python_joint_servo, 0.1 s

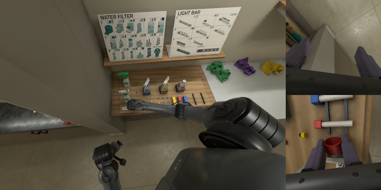R joints 11 18 -34 70 -5 -77 -15, 446 -272 887, 7 -36 -93, -77 58 -28, 34. L joints -10 7 -31 120 3 -107 29, 310 90 1078, 0 0 -100, 0 100 0, 94. Torso joints 704. Base. Head -50 65. Camera 199 -47 1815, 28 -33 -90, -77 -64 0
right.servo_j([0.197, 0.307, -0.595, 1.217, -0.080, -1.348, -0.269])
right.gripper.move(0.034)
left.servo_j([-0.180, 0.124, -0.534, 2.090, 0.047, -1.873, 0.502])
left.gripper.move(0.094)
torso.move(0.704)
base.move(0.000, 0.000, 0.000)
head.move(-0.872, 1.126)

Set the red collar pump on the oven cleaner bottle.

right.servo_j([0.184, 0.317, -0.580, 1.263, -0.087, -1.379, -0.272])
right.gripper.move(0.000)
